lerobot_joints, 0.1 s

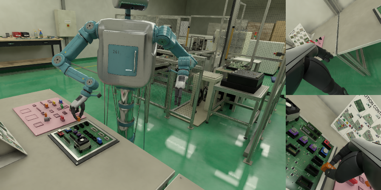R joints 35 38 -87 108 0 -91 114, 353 -202 63, 4 -3 -100, 84 -55 5, 1, tips 15 35 124, 16 58 125, 7 45 63. L joints -44 37 33 144 41 -67 14, 257 376 229, 0 0 -100, -100 0 0, 96, tips 15 12 123, 21 -106 124, 4 -106 125. Torso joints 504. Base. Camera 1206 347 622, -91 -16 -38, -20 98 6
{"right_j1.pos": 34.9, "right_j2.pos": 38.1, "right_j3.pos": -87.0, "right_j4.pos": 108.4, "right_j5.pos": -0.4, "right_j6.pos": -90.9, "right_j7.pos": 114.2, "right_grip.pos": 1, "right_thumb_x.pos": 15.3, "right_thumb_y.pos": 35.1, "right_thumb_z.pos": 123.8, "right_index_x.pos": 16.1, "right_index_y.pos": 58.0, "right_index_z.pos": 124.8, "right_middle_x.pos": 6.9, "right_middle_y.pos": 44.8, "right_middle_z.pos": 63.2, "left_j1.pos": -44.5, "left_j2.pos": 37.1, "left_j3.pos": 33.1, "left_j4.pos": 143.7, "left_j5.pos": 41.1, "left_j6.pos": -67.3, "left_j7.pos": 14.3, "left_grip.pos": 100, "left_thumb_x.pos": 15.1, "left_thumb_y.pos": 12.0, "left_thumb_z.pos": 123.1, "left_index_x.pos": 21.2, "left_index_y.pos": -105.6, "left_index_z.pos": 124.2, "left_middle_x.pos": 4.1, "left_middle_y.pos": -106.2, "left_middle_z.pos": 125.3, "t1.pos": 504.3, "forward.pos": 0.0, "left.pos": 0.0, "turn_left.pos": 0.0}

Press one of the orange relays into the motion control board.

{"right_j1.pos": 37.7, "right_j2.pos": 28.5, "right_j3.pos": -86.0, "right_j4.pos": 99.9, "right_j5.pos": 1.8, "right_j6.pos": -92.1, "right_j7.pos": 112.2, "right_grip.pos": 0, "right_thumb_x.pos": 16.2, "right_thumb_y.pos": 45.3, "right_thumb_z.pos": 120.1, "right_index_x.pos": 17.7, "right_index_y.pos": 48.3, "right_index_z.pos": 121.3, "right_middle_x.pos": 6.9, "right_middle_y.pos": 44.8, "right_middle_z.pos": 63.2, "left_j1.pos": -44.5, "left_j2.pos": 37.1, "left_j3.pos": 33.1, "left_j4.pos": 143.7, "left_j5.pos": 41.1, "left_j6.pos": -67.2, "left_j7.pos": 14.3, "left_grip.pos": 100, "left_thumb_x.pos": 15.1, "left_thumb_y.pos": 12.0, "left_thumb_z.pos": 123.1, "left_index_x.pos": 21.2, "left_index_y.pos": -105.6, "left_index_z.pos": 124.2, "left_middle_x.pos": 4.1, "left_middle_y.pos": -106.2, "left_middle_z.pos": 125.3, "t1.pos": 504.4, "forward.pos": 0.1, "left.pos": 0.1, "turn_left.pos": 0.0}
